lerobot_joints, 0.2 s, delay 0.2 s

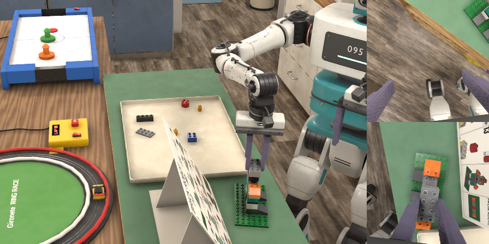R joints 81 21 -73 79 79 -102 24, 524 -98 149, 0 0 -100, 54 -84 0, 30. L joints 107 39 -89 108 -74 97 -111, 414 151 253, 0 0 -100, 0 -100 0, 128. Torso joints 329. Base. Camera 1664 483 1042, -69 -51 -51, -60 80 2
{"right_j1.pos": 80.7, "right_j2.pos": 20.6, "right_j3.pos": -73.2, "right_j4.pos": 79.3, "right_j5.pos": 78.7, "right_j6.pos": -101.5, "right_j7.pos": 23.5, "right_grip.pos": 24, "left_j1.pos": 106.9, "left_j2.pos": 39.4, "left_j3.pos": -88.7, "left_j4.pos": 107.6, "left_j5.pos": -73.8, "left_j6.pos": 97.4, "left_j7.pos": -110.5, "left_grip.pos": 100, "t1.pos": 329.0, "forward.pos": 0.0, "left.pos": 0.0, "turn_left.pos": 0.0}

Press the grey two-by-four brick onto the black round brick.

{"right_j1.pos": 80.1, "right_j2.pos": 20.5, "right_j3.pos": -73.4, "right_j4.pos": 79.3, "right_j5.pos": 78.2, "right_j6.pos": -100.9, "right_j7.pos": 23.6, "right_grip.pos": 0, "left_j1.pos": 106.9, "left_j2.pos": 39.4, "left_j3.pos": -88.7, "left_j4.pos": 107.6, "left_j5.pos": -73.8, "left_j6.pos": 97.4, "left_j7.pos": -110.5, "left_grip.pos": 100, "t1.pos": 329.0, "forward.pos": 0.0, "left.pos": 0.0, "turn_left.pos": 0.0}
